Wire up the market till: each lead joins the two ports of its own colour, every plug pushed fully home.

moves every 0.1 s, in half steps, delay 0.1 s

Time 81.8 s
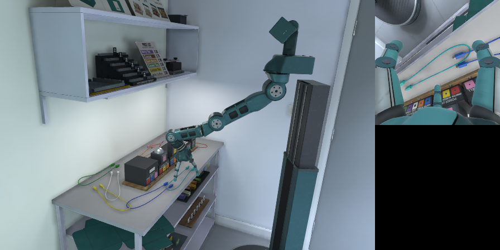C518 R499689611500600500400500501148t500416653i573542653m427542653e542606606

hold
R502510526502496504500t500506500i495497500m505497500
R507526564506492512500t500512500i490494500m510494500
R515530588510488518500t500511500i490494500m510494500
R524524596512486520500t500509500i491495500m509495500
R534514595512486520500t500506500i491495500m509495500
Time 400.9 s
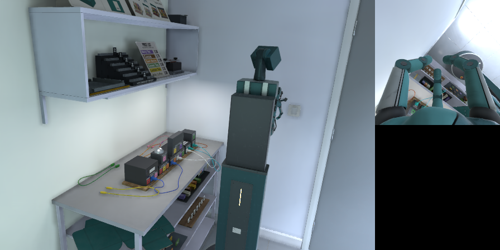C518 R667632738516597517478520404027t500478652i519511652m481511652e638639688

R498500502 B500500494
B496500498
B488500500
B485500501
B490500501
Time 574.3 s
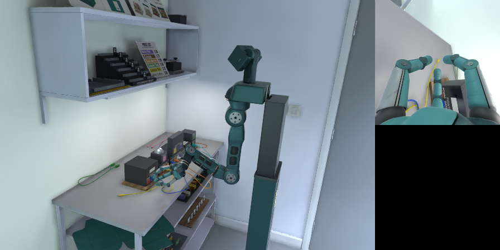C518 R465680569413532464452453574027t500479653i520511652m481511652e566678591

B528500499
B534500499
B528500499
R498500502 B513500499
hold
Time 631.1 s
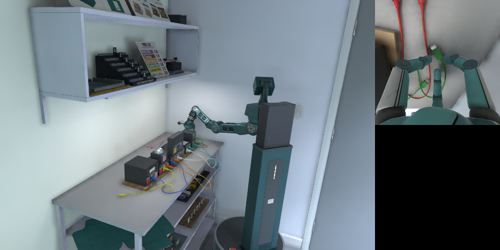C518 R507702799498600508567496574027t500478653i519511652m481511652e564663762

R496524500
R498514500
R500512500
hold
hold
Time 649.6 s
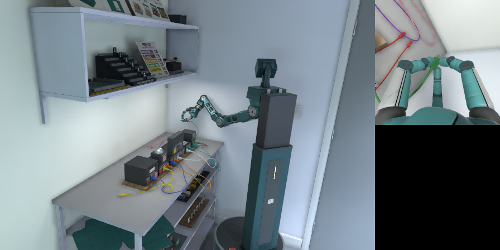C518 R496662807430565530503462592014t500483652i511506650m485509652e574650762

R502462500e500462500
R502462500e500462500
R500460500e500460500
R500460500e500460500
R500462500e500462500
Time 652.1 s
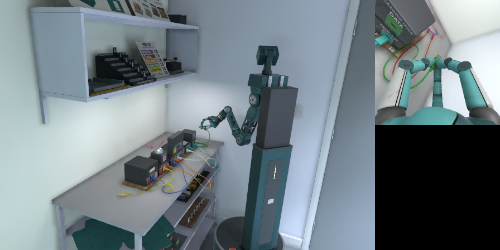C518 R537669770422549538517458589009t500484652i506503647m486508651e613676719

R500528398496488492500t500506498i501501501m506494497
R484524398496486490500t500503498i504503502m503496498
R472520398496486490500t500503499i505503503m502496499
R468520399494484490500i504502502m502496498
R466518399494484488500t500504498i501500500m504495497
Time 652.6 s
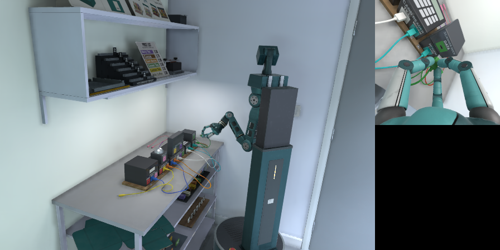C518 R535676745422555529505460591012t500484652i509505649m485509652e617678708

R464518399496484488500t500505498i498499499m505495497
R464518399496484490500t500506497i497498498m506494496
R464518399494484490500t500507497i497498498m507493496
R464518399494484490500t500508496i497498498m508493495
R462518399494484490500m508493496
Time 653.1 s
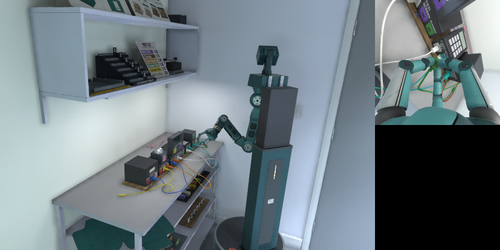C518 R525681716425564515487464592011t500484652i507504648m485508651e615678705

R464518399496484488500m508493496
R464516403496484490500m508493496
R477510434496488494500m508493496
R492504474m508493496
Rt500505498i501501501m506494497
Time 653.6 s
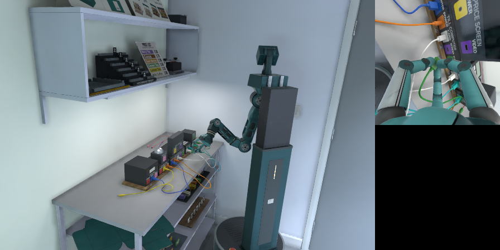C518 R516686691430572504472468591009t500485651i506503647m485509652e606677703

Rt500503499i504503503m503496498
Rt500502499i505503503m502496499
Rm502496499
Rm502496499 B500500498
Rm502496499 B500500491
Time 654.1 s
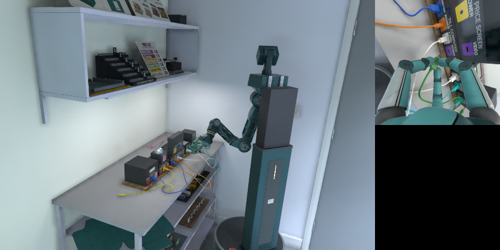C518 R516686690430572503472469591013t500484652i510506650m485509652e606677703

Rm502496498 B500500480
Rm502496498 B500500468
Rm502496498 B500500457
R500498502m502496499 B500500448
Rm502496499 B500500440
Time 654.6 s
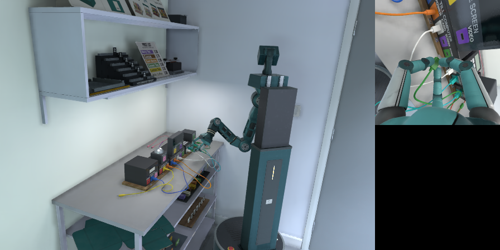C518 R517686701431572509480469593014t500484652i510506650m485509652e608677705

Rm502496499 B500500434
Rm503496498 B500500428
Rm503496498 B500500425
Rm503496498 B500500423
R502500500m503496499 B500500423
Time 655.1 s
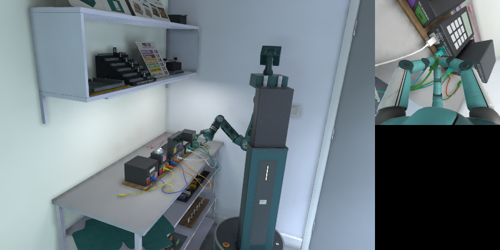C518 R525686729435572526505469595014t500484651i510506650m485509652e614677710

Rm502496499 B500500425
Rm503496499 B500500428
R500500500t500503499m503495498 B500500434
Rm503495498 B500500441
Rm503495498 B500500449
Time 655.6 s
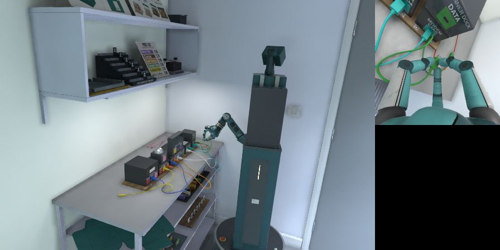C518 R542686757445572543531469590014t500484652i510506650m485509652e622677714

Rm503496498 B500500459
R498500500m503496498 B500500469
Rm503496498 B500500481
R498500498m502496498 B500500492
Rm502496498 B495500499
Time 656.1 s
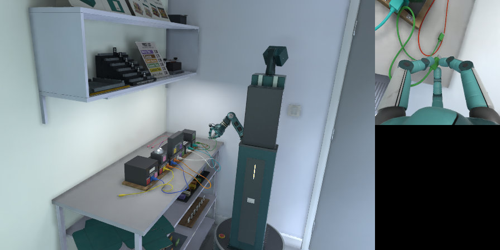C518 R553686768452572551543469585014t500484652i510506650m485509652e626677715

Rm502496499 B486500501
Rm503496499 B475500501
Rm503495499 B465500500
Rm503495498 B455500500
Rm503495498 B448500500
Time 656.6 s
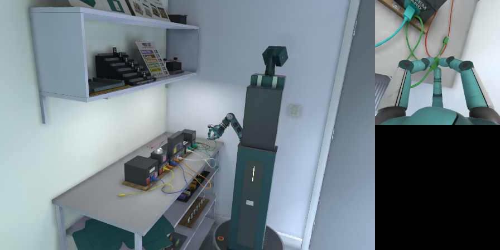C518 R550686760452572551543469585014t500484652i510506650m484509652e622677706

Rm503495498 B442500500
Rm503495498 B438500500
Rm503495498 B435500500
Rm503495498 B434500500
Rm503495498 B435500500
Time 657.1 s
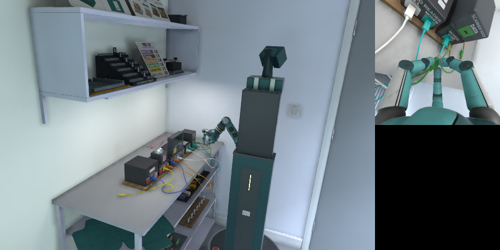C518 R536686726452572551543469585014t500484652i510506650m485509652e607677669

Rm503495498 B438500500
Rm503495498 B443500500
Rm502495498 B449500500
Rm502495498 B456500500
Rm502495498 B465500500
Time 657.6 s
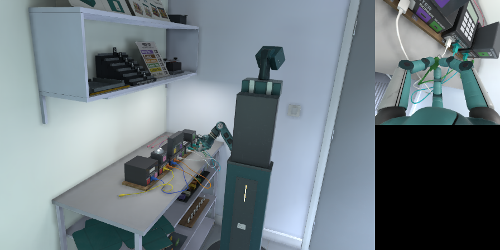C518 R523686696452571551543469584014t500484652i510506650m485509652e595677641

Rm502495498 B475500500
Rm502495498 B486500500
Rm502495498
Rm502495499
Rm502495499
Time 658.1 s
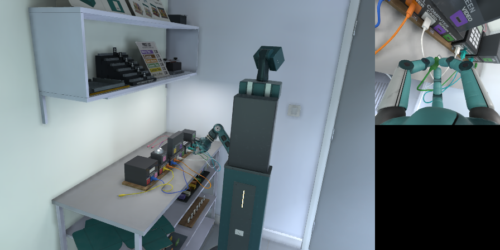C518 R519686687452571551543469584014t500484652i510506650m485509652e592677634

Rm502495499
Rm503495498
Rm503495498
Rm503495498
Rm503495498
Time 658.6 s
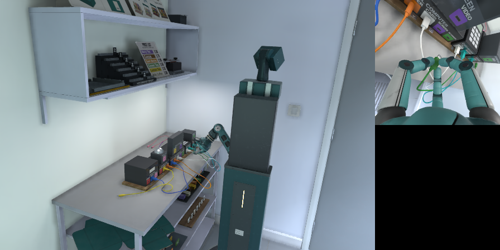C518 R520686688452571551543469585014t500484652i510506650m485509652e593677634

Rm503495498
Rm503495498
R492506512m502495498
R469522544m502495498
R449536569498502500500m502495498
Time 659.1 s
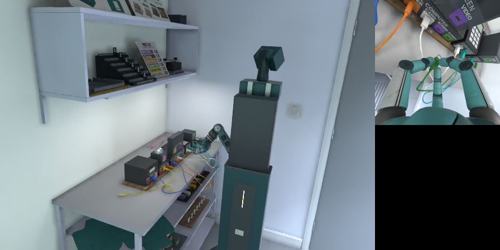C518 R518687690452571551543469585014t500484652i510506650m485509652e590676637

R439546573t500504498i499500500m503495498
R445542557502502500500t501505498i498499499m504494497
R470520528i497498499m506493497
Rt501506497i497498498m507493496
R502498498500500500500t501505498i499499499m505493497
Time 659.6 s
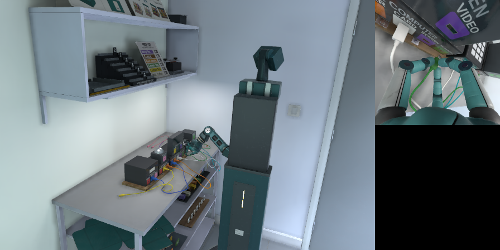C518 R506696704453572552545469584012t500484652i509505649m485509652e583673644

Rt500503499i502501501m502496499
Ri503502502m502496499
Rm502496499
R494500502502490504500m502495498
R486498506502480508500m502495498
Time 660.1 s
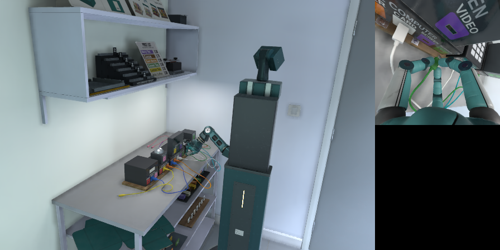C518 R506696704453572552545469584013t500484652i510506650m485509652e583673644

R486498508502482506500m502495498
R490500506m502495499
R494502502m502495499
R496500500m502495499
R496498500m503495498
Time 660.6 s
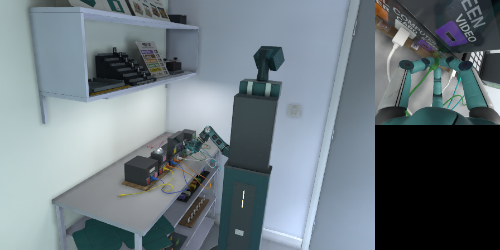C518 R503696705445569547536469588014t500484652i510506650m485509652e583672647

R496500498m503495498
R498502500502492502500i499500500m503495498
R500502504502482504500t500504498i498499499m505494497
R502502508502478506500t500503499i500500499m502495499
R502502510504478506500i501500500m502495499
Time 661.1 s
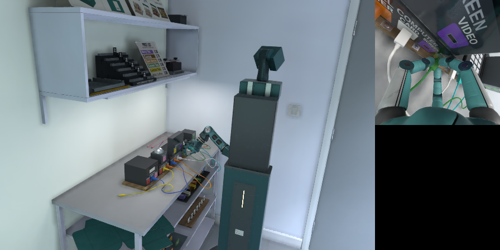C518 R503696705441568544531469590013t500484652i510506650m485509652e583672648

R502502508504478504500m502496499
R502502508502478504500t500504498i499500500m504495497
R500502506502484504500t501505498i498499499m505494497
Ri497498498m506493496
Rt501506497i497498498m507493496
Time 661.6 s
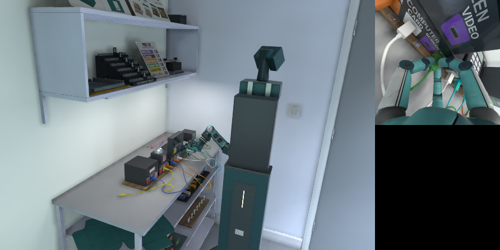C518 R503696706431564533515467593012t500484652i509505650m485509652e583670652

Rt501507496i497498498m508492495
Rt501508496i496498498m510491495
R498504502t501511495i493496496m514489492
R498506502t501513494i491495495m516487490
R496502502494500502500t501514493i493496495m517487489
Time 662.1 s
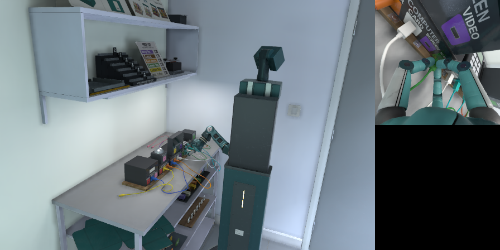C518 R503697707430564533514467593007t500485651i504502646m486508652e583670652

R496498500490500504500m517487489
R496496502492500504500i498499499m517487489
R496496504m517487489
R496498504506500498500m517487489
R496502504512500494500m517487489
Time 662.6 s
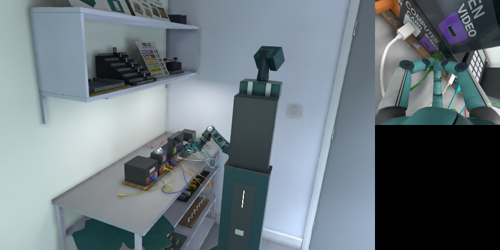C518 R503696707429564529515473595005t500485651i499499643m486508651e583670654

R494506502514502494500m516487489
R492506500514502494500m516487489
R490502498m516487489
R492500498500500500500m516487489
R494496504492500504500m516487489
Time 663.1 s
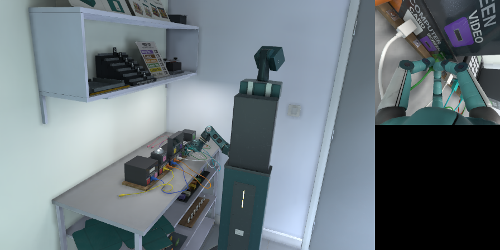C518 R502697706432564537514462592005t500485651i499499643m486508651e582670651

R496496508488500506500m516487489
R496498506492500506500m516487489
R496502504500500502500i499499499m516487490
Rt500515492m516487490
Ri499499499m515487490
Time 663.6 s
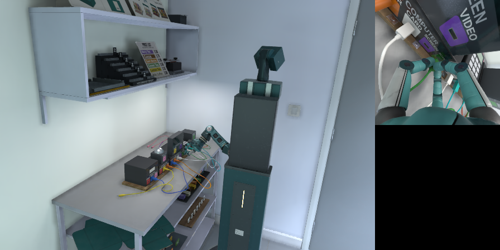C518 R502696707431564533514468594005t500485651i499499644m486508651e582670653

Ri499499499m515487490
Ri499499499m515486490
Rt500516491i497498498m517485488
R494504504t500524485i488492490m527480479
R492506508t500527483i486491487m529479476
R490504510m530479476
R488502510i487491488m529479475
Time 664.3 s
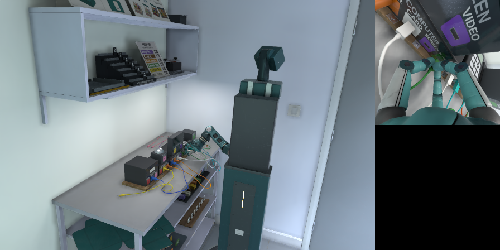C518 R502697707431564533514467593004t500485651i498499643m487508651e582670653

R486502510i488492490m530479475
Ri490493492m530478475
Ri494496496m530478474
Rt500522486i498499499
hold
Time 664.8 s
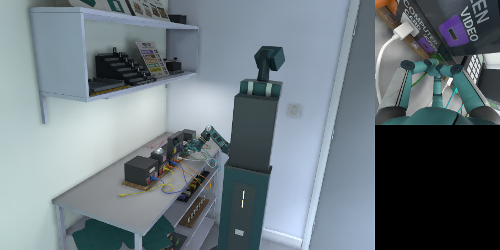C518 R502697708431564533514468594010t500489649i488493635m487507651e581669653

R488504508
R484506508
hold
hold
R480506510
R478506512
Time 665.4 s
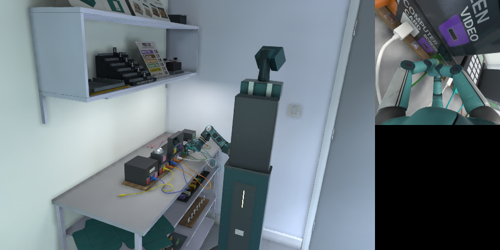C518 R502697708431564532514468594010t500489649i487493634m487507651e581669654

R478506510
hold
R484508506
hold
hold
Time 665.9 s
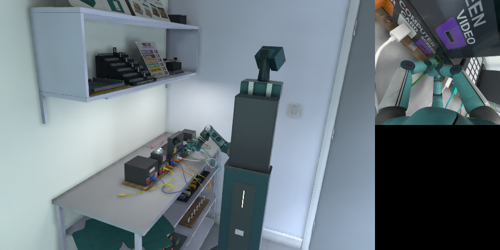C518 R500696708431564533514467593010t500489650i487493634m488507651e580668654

R492504502t500521487i501501502m529483477
R498500500t500512493i510506508m520489487
R500500500t500499500i523513515m504498498
Rt500492503i528516516m496502502
Rt500491503m494503502
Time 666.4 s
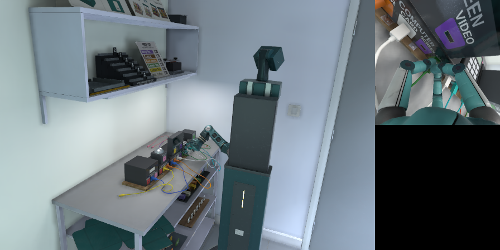C518 R500696708431564533514467593004t500487650i496497641m488507650e581669654

R500504498502500502500
R502506498508498512500t500495501i517510507m496502501
R508510496514496522500t500499500i517510506m499501500
R516512492518496526500t500501500i516509506
R520512490520498526500i512507505m501500500
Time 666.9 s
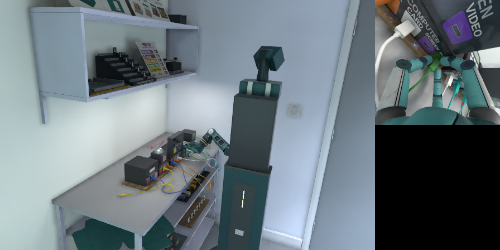C518 R503698707423553536517463591023t500479653i516509652m482510652e585672650

R520512490520498526500i508504503
R520512490518496528500i497498499
R520514492518496528500i493496497
R518514492518498524500i493496497
R512508494512498514500
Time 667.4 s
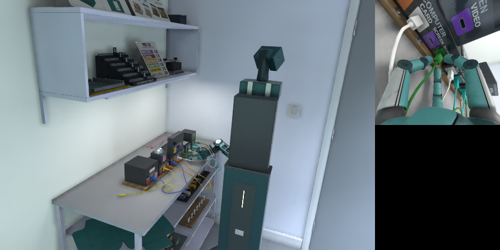C518 R508700705412525540525453584025t500480653i520512653m483510652e594676640

Ri498499500
R500500500500500500500
Rt500504500i498499500m502499500
Rt500506500i495497500m504498500
Rt500506500m504498500
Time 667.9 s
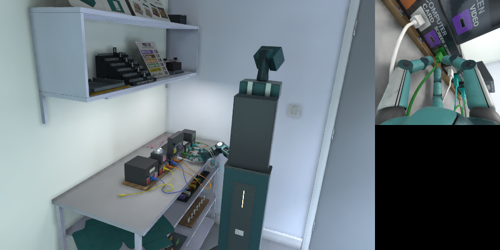C518 R509701704411520541527451583020t500482653i517510653m484509652e596677638

Rt500506500i495497500m504497500
Rt500506500i495497500m504497500
Rt500506500i495497500m505497500
Rt500506500i495497500m505497500
Rt500501499i499499499m505497499
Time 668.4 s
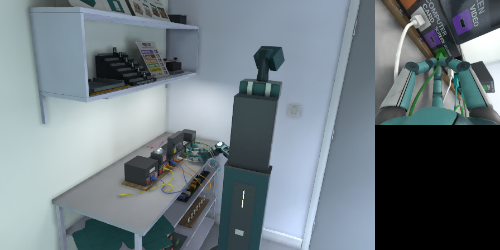C518 R509700704411520541527451583004t500491653i510506653m490506653e596677638

Rm505497500
Rm505497500
Rt500507497i492496496m505497496
Rt500516492i481489489m515491488
Rt500522487i473485481m524486480
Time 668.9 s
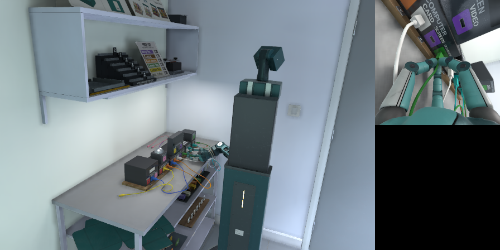C518 R509700704411520541527451583000t500492652i509505653m494504652e596677638

Rt500516491i479488486m518490486
Rt500511494i485491491m513493491
Rt500506497i490494495m507496495
Rt500505498i492495496m506497496
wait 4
R498498502502500504500
R496496502502500506500
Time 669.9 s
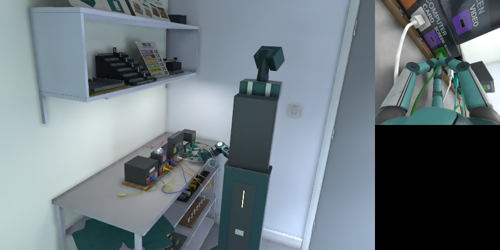C518 R509700704411520541527451583000t500492653i510505653m494504652e596677638

hold
hold
hold
R490500504
R486500506
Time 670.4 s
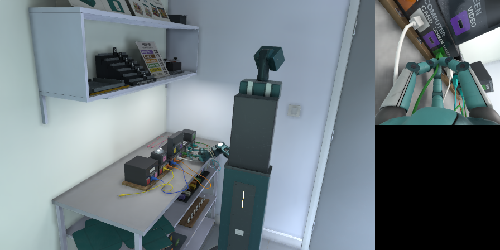C518 R508700704410518541528451583000t500492653i510506653m494503652e596677637

R488500508t500507497i491495495m507496496
Rt500508496i489494494m508496495
hold
Rt500509495i487493493m510494494
Rt500510495i486492492m511494493
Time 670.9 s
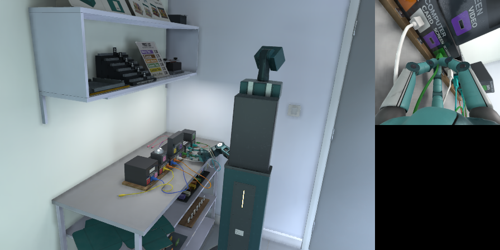C518 R508700704410518541528451583000t500493652i509505653m494503652e596677638

R486498512t500511494i485491491m512493492
R484498514
Rt500513493i483490490m514492491
Ri482490489m515491490
Rt500514492i481489488m516491489
